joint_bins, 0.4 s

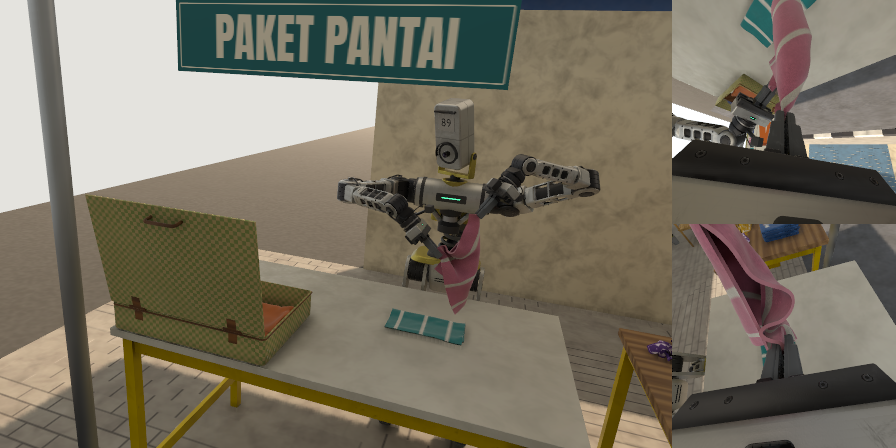R joints 95 32 -90 86 124 -55 -44, 502 12 303, 2 74 -67, 100 -2 1, 4. L joints 134 52 -107 106 -58 61 -2, 457 123 443, 37 -53 -76, 82 58 0, 3. Torso joints 453. Base. Camera 1986 142 808, -91 -30 -28, -33 94 6

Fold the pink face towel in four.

156 124 114 120 124 93 138 13 107 128 134 114 141 131 82 4 128 128 128 128
